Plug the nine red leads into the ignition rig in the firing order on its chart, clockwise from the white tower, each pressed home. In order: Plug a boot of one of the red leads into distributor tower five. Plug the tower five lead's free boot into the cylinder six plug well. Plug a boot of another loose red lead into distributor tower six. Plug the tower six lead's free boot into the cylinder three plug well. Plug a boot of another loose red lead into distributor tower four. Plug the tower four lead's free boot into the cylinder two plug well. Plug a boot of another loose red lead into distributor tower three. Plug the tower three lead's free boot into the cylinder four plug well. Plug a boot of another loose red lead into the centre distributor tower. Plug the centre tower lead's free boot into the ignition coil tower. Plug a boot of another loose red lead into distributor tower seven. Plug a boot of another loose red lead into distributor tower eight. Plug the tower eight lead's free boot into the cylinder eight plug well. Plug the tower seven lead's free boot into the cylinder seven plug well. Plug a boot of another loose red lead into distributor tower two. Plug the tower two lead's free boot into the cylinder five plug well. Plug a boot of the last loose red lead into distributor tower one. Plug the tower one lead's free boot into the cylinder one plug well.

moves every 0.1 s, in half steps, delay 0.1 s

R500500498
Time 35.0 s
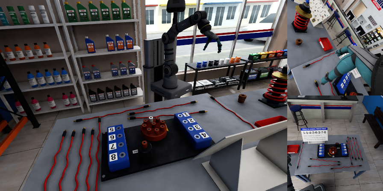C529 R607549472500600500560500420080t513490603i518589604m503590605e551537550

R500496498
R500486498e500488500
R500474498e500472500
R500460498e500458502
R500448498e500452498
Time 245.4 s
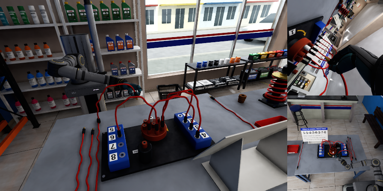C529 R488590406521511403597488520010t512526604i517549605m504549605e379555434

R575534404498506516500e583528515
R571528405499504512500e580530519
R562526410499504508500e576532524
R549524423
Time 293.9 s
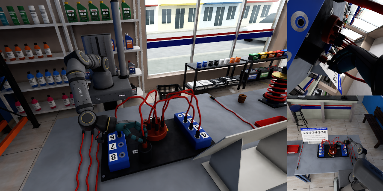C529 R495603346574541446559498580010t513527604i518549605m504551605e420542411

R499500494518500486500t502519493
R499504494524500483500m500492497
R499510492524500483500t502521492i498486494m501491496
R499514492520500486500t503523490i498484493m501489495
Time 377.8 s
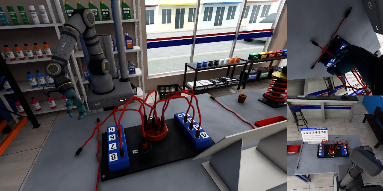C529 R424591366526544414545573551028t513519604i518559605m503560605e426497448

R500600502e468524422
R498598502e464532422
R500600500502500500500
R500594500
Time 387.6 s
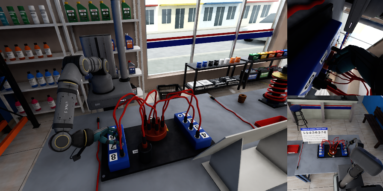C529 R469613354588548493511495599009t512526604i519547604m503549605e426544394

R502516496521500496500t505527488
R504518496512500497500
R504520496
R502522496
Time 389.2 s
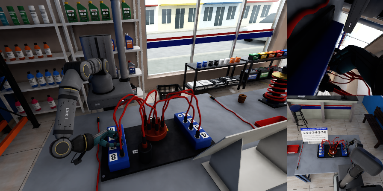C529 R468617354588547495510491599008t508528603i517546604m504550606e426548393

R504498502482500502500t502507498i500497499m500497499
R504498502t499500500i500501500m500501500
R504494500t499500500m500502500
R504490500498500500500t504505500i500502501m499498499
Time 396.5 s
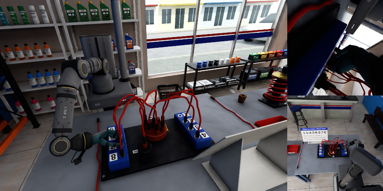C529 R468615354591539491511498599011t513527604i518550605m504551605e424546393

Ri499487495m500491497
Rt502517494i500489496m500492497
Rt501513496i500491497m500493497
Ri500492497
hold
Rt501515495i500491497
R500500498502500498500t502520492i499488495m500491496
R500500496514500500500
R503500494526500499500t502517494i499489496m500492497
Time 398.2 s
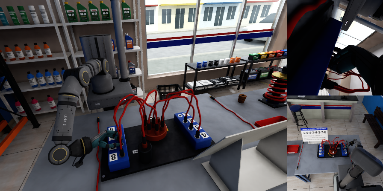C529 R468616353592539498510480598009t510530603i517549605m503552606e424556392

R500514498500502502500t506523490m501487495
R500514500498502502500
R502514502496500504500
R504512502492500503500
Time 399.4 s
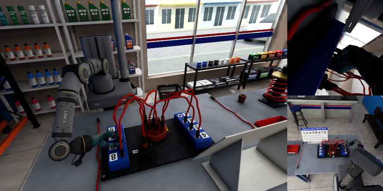C529 R468617353592540494511490599008t509530603i516549605m502552606e424551392

R506500503479500504500t505518493i500488495m501491496e495464508
R506500503481500504500t502506498i500496499m500497499
Rt499500500i500501500m500501500
Rt498500499i500501500m500502500
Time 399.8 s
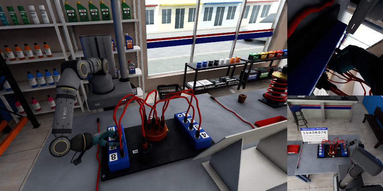C529 R468616354591540490511499599009t510528604i516549605m502551606e424546393

Rt499500499i500502500m500503500
Rt499499500i500502500m500503500
Rt500495500i500506500m500506500
Rt502492501i500509500m501507500
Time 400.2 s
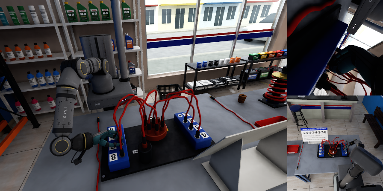C529 R469617354591541490511500599014t509526603i516552605m502554606e424546393

Rt503492501i501507500m501504499
Rt503496501i501503500m501503499
Rt502499500m501503499
hold
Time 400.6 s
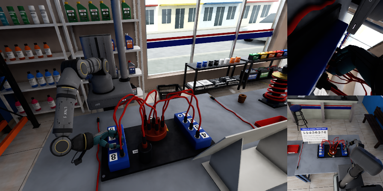C529 R469616353591541490511500599028t512518605i517560605m503558605e424546393

R496498504m501504500
R479486506
R459470506
R443452506
R439442507m500499500
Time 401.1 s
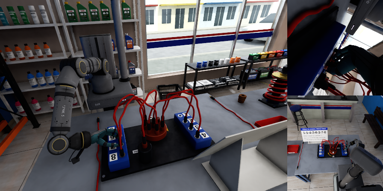C529 R465614354591541490511500599029t512519604i517560605m504561605e423544394

R445442508
R457450505
R474468503
hold
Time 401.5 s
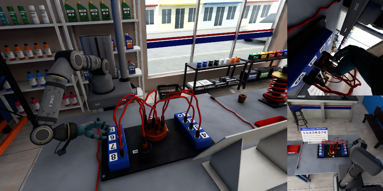C529 R455604355591541489512500599028t513519604i517560605m504560605e419537397

R498496500
hold
hold
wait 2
R486492519500510500500
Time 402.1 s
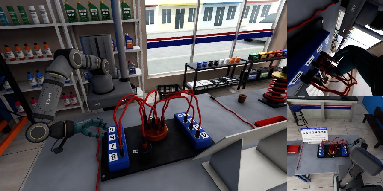C529 R454602355591541490511500599028t513519604i517560605m504560605e418536397

R472484539500522500500
R467476563500534500500
R478474576500540500500
R496484578500540500500
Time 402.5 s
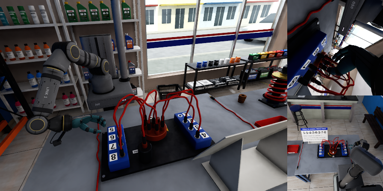C529 R450600361589541479523500597028t513519604i517560605m504560605e416527403

R513498570500538500500
R523516551500532500500
R527526533502524500500
R520522516502514500500
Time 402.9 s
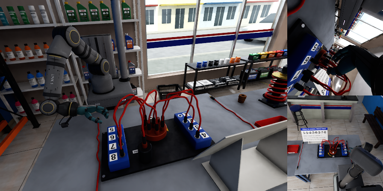C529 R451599373581540457547500588028t513519604i517560605m504560605e416514414

hold
hold
hold
hold
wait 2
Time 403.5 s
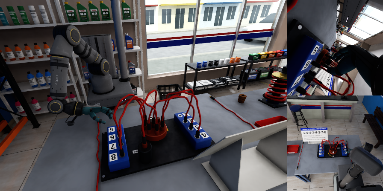C529 R453602375578541452552500585028t513519604i517560605m504560605e416514414

hold
hold
R500500498
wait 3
R492468503
R485434506
R485400508
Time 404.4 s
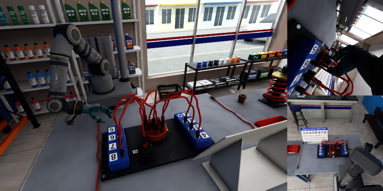C529 R452599375578541452552500585028t513519604i517560605m504560605e416513415

R491384505
R498374502
R504372498
R509376495
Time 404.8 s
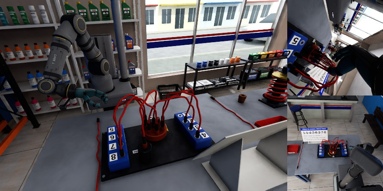C529 R451577376577541452553500585028t513519604i517560605m504560605e420503428

R511384493
R511402493
R509422493
R505454494
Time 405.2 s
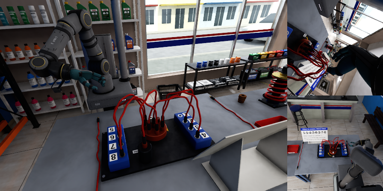C529 R453557375577542452552500585028t513519604i517560605m504560605e424499440

R502480496
hold
hold
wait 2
B499499500
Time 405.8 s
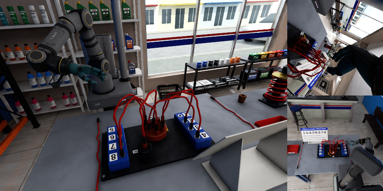C529 R453553375578541452552500585028t513519604i517560605m504560605e425498442

B497498500
B495496500
B494495500
B493494500
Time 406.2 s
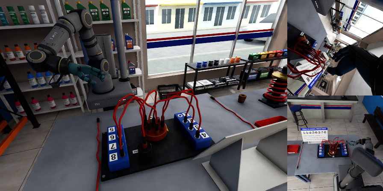C529 R453553376578541452552500585028t513519604i517560605m504560605e424498443

B493494500
B492494500
B492494500
B493494500
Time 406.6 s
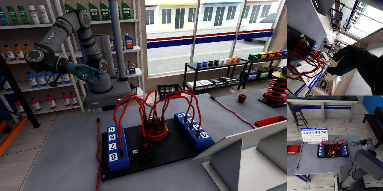C529 R449553378578541452552500585028t513519604i517560605m504560605e420498445

B494495500
B494496500
B496497500
B498498500
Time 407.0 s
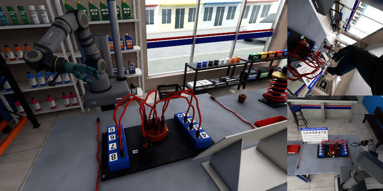C529 R446553381578541452552500585028t513519604i517560605m504560605e418498448

hold
hold
hold
hold
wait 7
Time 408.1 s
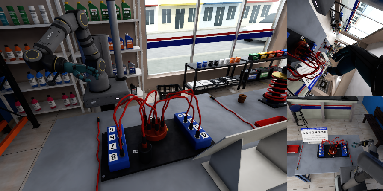C529 R446553381578541452552500585028t513519604i517560605m504560605e417498448

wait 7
B495500500
B484499500
B469497500
B456495500
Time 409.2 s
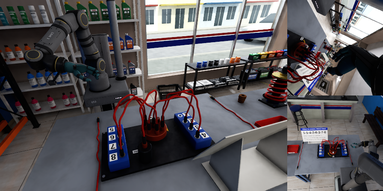C529 R445553384578541453552499585028t513519604i517560605m504560605e416498451

B447495501
B444495501
B447495500
B455496500
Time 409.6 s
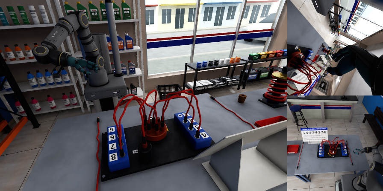C529 R437553407578541453552500585028t513519604i517560605m504560605e409498471

B467497500
B482499500
B493495500
B496483500
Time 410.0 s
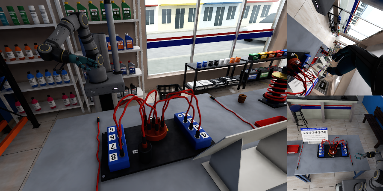C529 R433553419578541452552500585028t513519604i517560605m504560605e404498485

B494468500
B491456500
B489449499
B489449499
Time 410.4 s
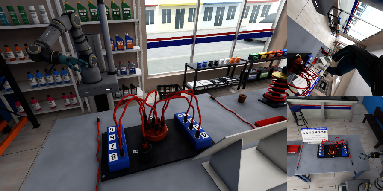C529 R418553418578541452552500585028t513519604i517560605m504560605e392498484

B491455500
B493466500
B496481500
hold
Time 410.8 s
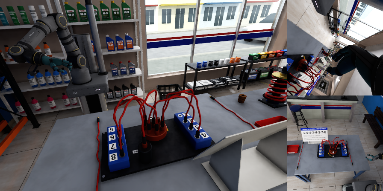C529 R399553417578541452552499585028t513519604i517560605m504560605e373498484

hold
hold
hold
hold
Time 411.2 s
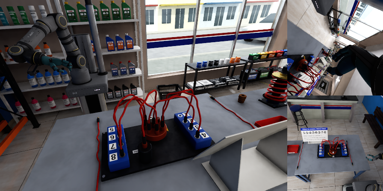C529 R400553417578541452552500585028t513519604i517560605m504560605e371498484

hold
hold
R500504498502500502500
R503516492511502507500
R510540483525504515500
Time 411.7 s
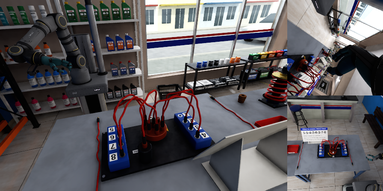C529 R400553417577542453552499585028t513519604i517560605m504560605e371498484

R519570472542508525500
R528596465556512536500
R537618460565518547500e499532421
R545634459569524554500e501542414
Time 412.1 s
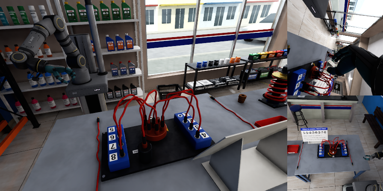C529 R403568412565567465558485580028t513519604i517560605m504560605e371501476

R554644462566530558500e508552408
R562646465562536559500e516560409
R570642469552540556500e521566416
R573632476543542549500e526568426
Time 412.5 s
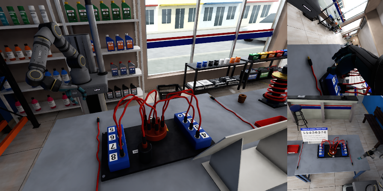C529 R413596406531595490578480559028t513519604i517559605m504560605e372510459

R572616484534540542500e527566439
R566596489527536533500e527558453
R555574492517530524500e522548464
R539550496510524515500e515532477
